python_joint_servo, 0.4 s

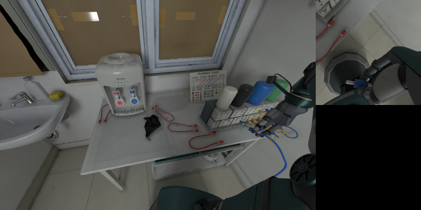R joints 32 -4 97 100 36, 330 -132 1056, -37 65 -66, 17 -66 -74, 7, tips 14 35 124, 22 57 126, 4 56 125. Torso joints 437. Base. Camera 22 190 1397, 73 15 -66, 20 -98 0
arm.servo_j([0.562, -0.066, 1.692, 1.750, 0.625])
arm.gripper.move(0.007)
arm.move_thumb(0.014, 0.035, 0.124)
arm.move_index(0.022, 0.057, 0.126)
arm.move_middle(0.004, 0.056, 0.125)
torso.move(0.437)
base.move(0.000, 0.000, 0.000)

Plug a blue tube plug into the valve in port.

arm.servo_j([0.712, -0.054, 1.720, 1.359, 0.768])
arm.gripper.move(0.000)
arm.move_thumb(0.017, 0.051, 0.118)
arm.move_index(0.021, 0.046, 0.122)
arm.move_middle(0.004, 0.050, 0.123)
